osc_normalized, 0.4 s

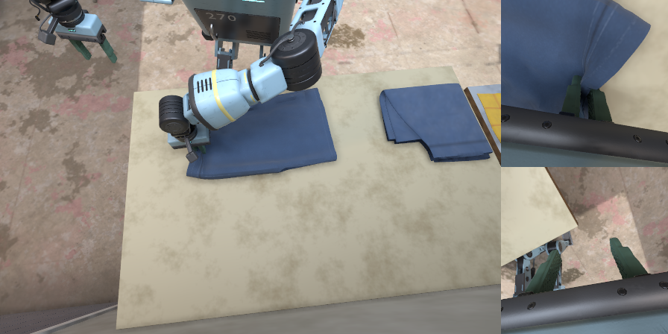R 315 -378 174, 1 0 -100, -1 -100 0, 70. L 503 -66 17, -2 11 -99, 24 -96 -11, 12. Base. Camera 805 141 739, -35 -5 -94, -15 99 0

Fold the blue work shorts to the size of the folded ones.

[0.000, 0.000, 0.000, 0.000, 0.000, 0.000, -0.27, -0.007, 0.024, 0.070, 0.003, -0.001, 0.001, 0.90, 0.000, 0.000, 0.000]
